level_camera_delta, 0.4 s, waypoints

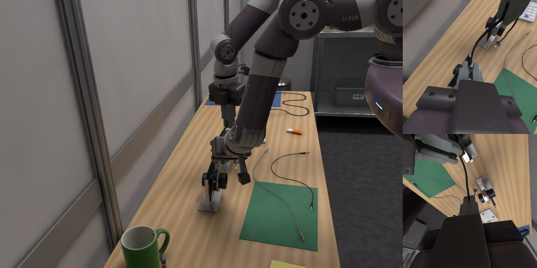R 61 426 962, 5 99 9, -83 0 55, 3. L 26 497 874, -28 68 68, 96 19 21, 12. Base. Camera 632, -2 43 90, 100 5 0

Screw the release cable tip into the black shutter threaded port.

R499500500500500500497 L509505505506433528500 B500500500
